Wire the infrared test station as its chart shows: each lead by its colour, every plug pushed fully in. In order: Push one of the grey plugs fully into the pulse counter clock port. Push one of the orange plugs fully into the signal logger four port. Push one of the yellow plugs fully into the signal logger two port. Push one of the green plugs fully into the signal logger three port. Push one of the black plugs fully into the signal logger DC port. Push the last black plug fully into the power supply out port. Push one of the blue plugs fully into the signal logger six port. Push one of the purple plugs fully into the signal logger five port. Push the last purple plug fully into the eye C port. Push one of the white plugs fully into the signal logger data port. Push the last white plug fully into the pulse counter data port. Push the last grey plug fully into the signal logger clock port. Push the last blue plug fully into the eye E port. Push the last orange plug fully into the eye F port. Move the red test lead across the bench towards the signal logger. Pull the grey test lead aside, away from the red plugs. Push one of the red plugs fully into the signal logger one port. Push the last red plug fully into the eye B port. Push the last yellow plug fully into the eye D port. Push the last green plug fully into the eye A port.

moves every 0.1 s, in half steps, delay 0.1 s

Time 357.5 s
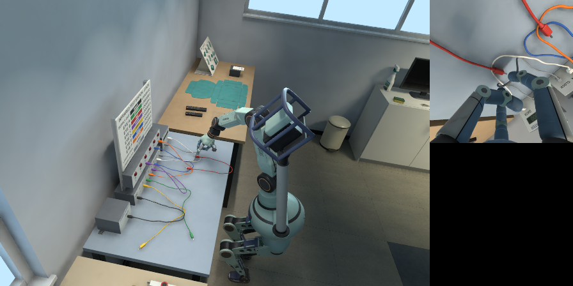C538 R501794606459591501409459501032t500527608i520511646m481511647e569686550

hold
hold
hold
hold
hold
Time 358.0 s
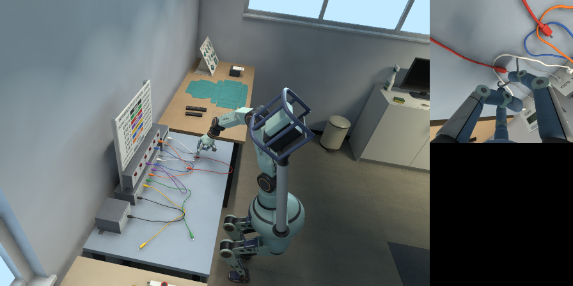C538 R501794606460591501409460501032t500527608i520511646m481511647e569686550

R500500496520508499500
R503498492540518497500
R502494489534526496500
R501496491519532496500
R500500493513534499500
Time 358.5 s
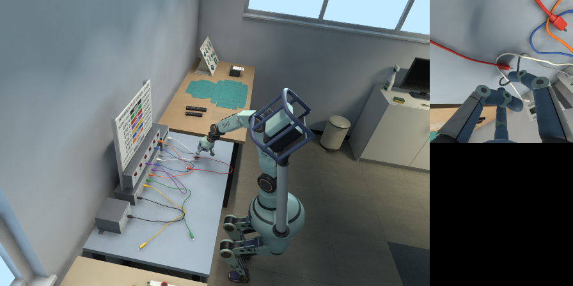C538 R502794605463590523408461505032t500527607i520511646m481511647e573684543

R500502493503540502500
R504506493487546506500
R507512497474538512500
R504516500468524517500
R502514501474510514500
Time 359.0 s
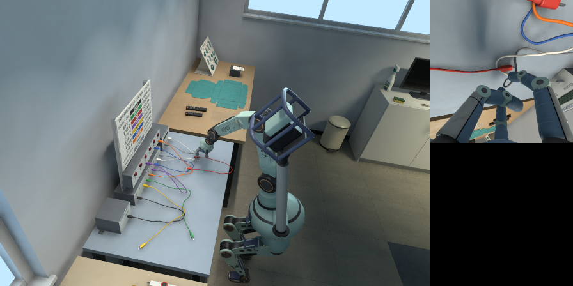C538 R503795604469591527418460542032t500527607i520511646m481511647e573684542

R499508502
R500504500
R500502500
R500502500
hold
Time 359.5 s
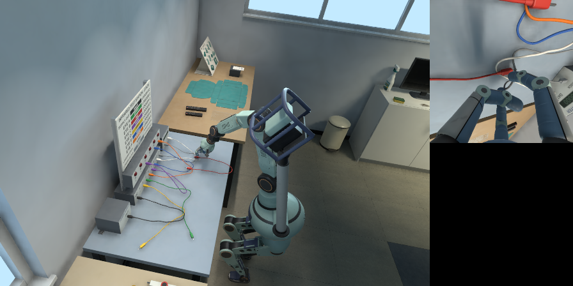C538 R503797604465591521422460547032t500527608i520511646m481511647e572684544

hold
R500500500500498500500
R493502503499486502500
R487506506499472502500
R481512507500460500500
R478516508500452500500
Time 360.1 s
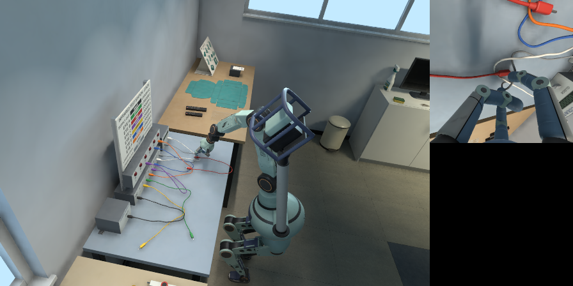C538 R502798604463591517417459539032t500527607i519511646m481511647e571685545

R477518509500454500500
R478518508500462500500
R482518505500474500500
R486516503500486500500
R493510500
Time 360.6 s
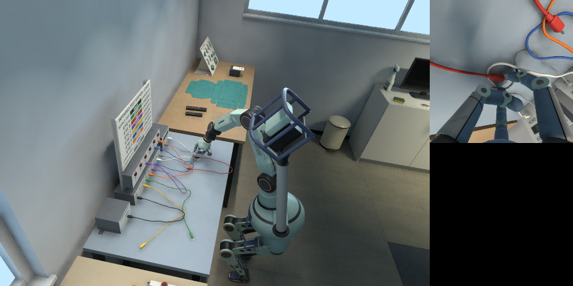C538 R496802606460592502409460506032t500527607i520511646m481511646e564689553

R497504501
hold
hold
R500504496
R498506492
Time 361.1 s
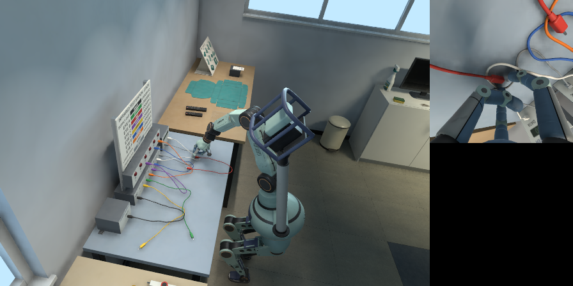C538 R495804606460591501409460504032t500527607i520511646m481511647e563690555

R497506493
R499506497
R503506502
R507504504
R510502506
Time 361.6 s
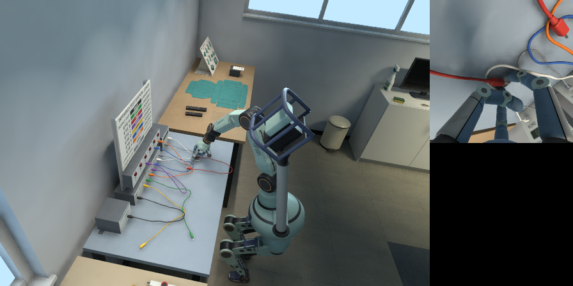C538 R495805605460591502409460504032t500527608i520511646m481512647e563690555

R516502505
R518502502
R516500498
R513500499
R510500499
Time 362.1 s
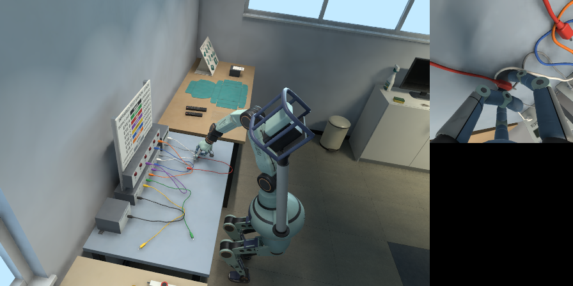C538 R499805605459591501409459504032t500527607i520511646m481512647e564690554

R507502500
R503504499
R502506501
R500506500
hold
